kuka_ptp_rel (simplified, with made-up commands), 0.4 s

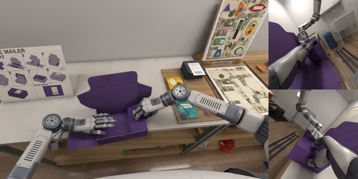R joints 35 49 -62 103 114 -49 -76, 399 -71 919, -5 43 -90, -9 90 43, 35, tips 15 20 124, 23 69 125, 7 71 125, -10 40 66, -22 39 59. L joints -3 31 -12 98 97 -76 -79, 365 138 857, -7 -51 -86, -11 86 -50, 30, tips 55 -104 75, 27 -144 97, 4 -154 102, -17 -143 100, -39 -123 85. Torso joints 797. Base. Head -6 52. Camera 123 -8 1501, 61 -6 -79, -10 -100 0

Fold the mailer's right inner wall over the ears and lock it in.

R: PTP_REL {A1 12.86, A2 -3.55, A3 -12.37, A4 5.05, A5 -25.60, A6 -4.89, A7 28.67}
R: GRIP(24.2)
R: SET_thumb({thumb_x 0.0, thumb_y 2.9, thumb_z -0.9})
R: SET_index({index_x 0.3, index_y -2.5, index_z 0.2})
R: SET_middle({middle_x 0.0, middle_y -1.8, middle_z 0.3})
R: SET_little({little_x 0.0, little_y 0.0, little_z -1.0})
L: PTP_REL {A1 -0.01, A2 -0.03, A3 -0.04, A4 -0.01, A5 -0.06, A6 0.04, A7 -0.03}
L: GRIP(31.9)
L: SET_thumb({thumb_x -0.8, thumb_y -1.0, thumb_z 0.0})
